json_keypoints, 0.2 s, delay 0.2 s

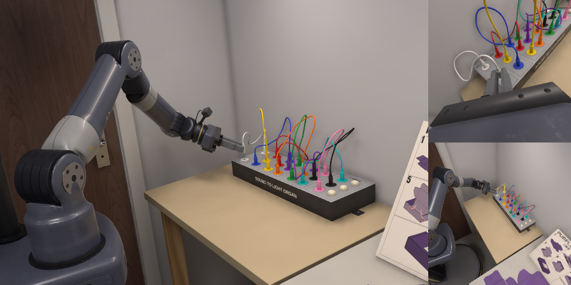R 630 294 98, 80 -41 -43, -46 -89 -1, 9. Base. Camera 61 -956 554, 34 89 -30, 91 -39 -11
{"arm": {"points": [534.0, 344.0, 149.0, 637.2, 307.2, 97.8, 623.7, 281.4, 97.5]}, "base": [0.0, 0.0, 0.000]}

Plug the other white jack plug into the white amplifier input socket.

{"arm": {"points": [534.8, 345.2, 140.2, 635.8, 304.5, 88.9, 626.5, 286.6, 88.7]}, "base": [0.1, 0.0, 0.000]}
